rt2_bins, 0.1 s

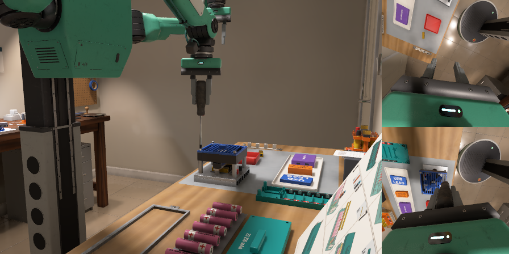R 486 17 241, -2 0 -100, -95 -30 1, 29. L 404 337 441, 0 -1 -100, -96 -28 0, 45. Base. Camera 877 -852 309, -43 89 -15, 90 44 -1

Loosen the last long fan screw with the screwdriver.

0 128 128 128 129 126 174 255 128 128 128 128 128 128 150 128 128 128
